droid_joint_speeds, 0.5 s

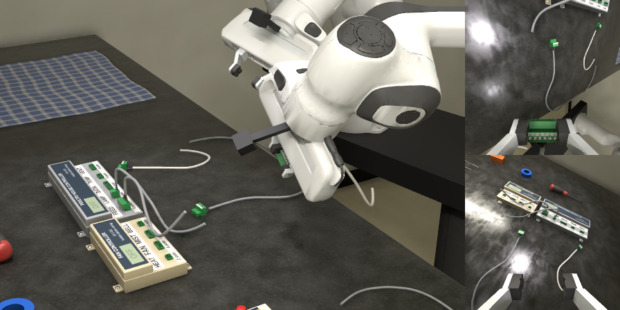R joints -12 5 34 124 -95 22 -91, 646 -125 206, 82 -4 -57, 14 -95 27, 41. L joints -31 70 78 77 -36 64 -160, 757 80 148, -7 -59 -81, -21 -78 59, 29. Camera 1434 773 598, -58 -70 -42, -76 65 -2

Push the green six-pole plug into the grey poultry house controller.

[0.24, 0.24, 0.09, -0.25, -0.76, 0.12, -0.30, 0.48, -0.26, 0.12, 0.21, 0.18, 0.49, 0.09, 0.62, 0.99]
